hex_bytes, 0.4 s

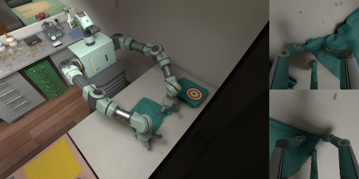R 16 886 292, 5 100 -2, -72 2 -69, 49, tips 0 -33 146, 28 16 146, -28 16 145. L 183 886 508, -4 100 -3, -72 -5 -69, 55, tips 0 36 146, 31 -18 146, -31 -18 146. Base. Camera 901, -4 78 62, 100 6 0

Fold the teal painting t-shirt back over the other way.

8057F1804800800800FFF8008FD7AE6FA76E78A90676F78A80081F80380A7FF7FFEC38007577D87548667CC8B08667C7800800800
